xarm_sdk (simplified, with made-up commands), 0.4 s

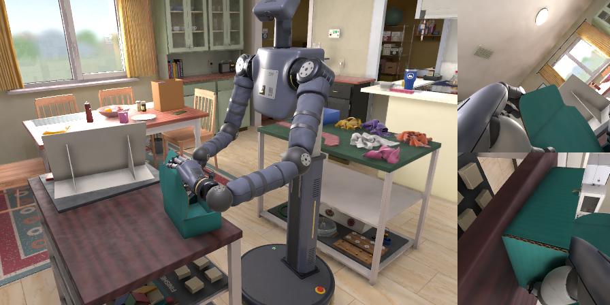R 554 15 849, 79 -10 -60, 8 100 -6, 4, tips 10 42 123, 20 61 124, 4 61 126, -13 61 121, -28 60 109. L 587 193 1030, 26 -83 -50, 4 53 -85, 61, tips 20 -10 125, 20 -87 125, 4 -85 125, -13 -88 122, -27 -89 109. Base. Camera 901 1135 1468, -44 -83 -34, -88 47 -2
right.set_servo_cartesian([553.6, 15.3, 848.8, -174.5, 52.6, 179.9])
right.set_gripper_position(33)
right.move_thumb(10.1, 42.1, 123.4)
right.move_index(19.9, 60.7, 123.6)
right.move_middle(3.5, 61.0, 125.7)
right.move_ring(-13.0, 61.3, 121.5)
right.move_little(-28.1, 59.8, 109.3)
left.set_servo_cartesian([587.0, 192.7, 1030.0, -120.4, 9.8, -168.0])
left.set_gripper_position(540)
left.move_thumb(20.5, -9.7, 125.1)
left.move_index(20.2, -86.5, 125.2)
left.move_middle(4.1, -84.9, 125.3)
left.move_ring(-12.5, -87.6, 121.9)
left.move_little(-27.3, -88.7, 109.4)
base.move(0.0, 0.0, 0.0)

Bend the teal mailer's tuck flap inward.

right.set_servo_cartesian([551.8, 14.0, 836.9, -173.9, 51.9, 180.9])
right.set_gripper_position(5)
right.move_thumb(19.4, 74.2, 106.3)
right.move_index(19.8, 50.0, 119.7)
right.move_middle(4.2, 49.8, 120.7)
right.move_ring(-12.5, 57.9, 120.4)
right.move_little(-26.9, 59.0, 108.4)
left.set_servo_cartesian([578.2, 191.4, 1010.7, -116.5, 27.3, -165.2])
left.set_gripper_position(509)
left.move_thumb(14.8, -10.6, 124.5)
left.move_index(21.1, -83.4, 125.6)
left.move_middle(4.1, -84.4, 125.3)
left.move_ring(-12.5, -79.6, 121.9)
left.move_little(-27.3, -81.7, 109.4)
